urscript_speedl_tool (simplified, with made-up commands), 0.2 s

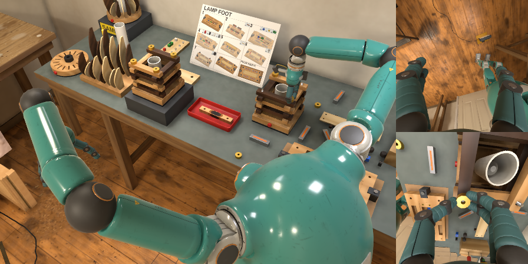R 311 927 1044, 0 100 0, 42 0 91, 15, tips 0 -16 145, 12 16 145, -12 16 146. L -391 755 601, 0 100 1, 84 -1 54, 126, tips 0 75 145, 12 -74 147, -12 -74 147. Base. Camera 1112, -4 73 69, 100 5 0

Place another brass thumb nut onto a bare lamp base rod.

right: speedl(in_tool([0.005, 0.001, 0.001, -0.01, -0.01, 2.19]), a=5)
right: rq_move(254)
right: set_thumb([0.000, 0.000, 0.000])
right: set_index([0.000, 0.000, 0.000])
right: set_middle([0.000, 0.000, 0.000])
left: speedl(in_tool([0.000, 0.000, 0.000, 0.00, 0.00, 0.00]), a=5)
left: rq_move(0)
left: set_thumb([0.000, 0.000, 0.000])
left: set_index([0.000, 0.000, 0.000])
left: set_middle([0.000, 0.000, 0.000])
set_base([0.000, 0.000, 0.00])
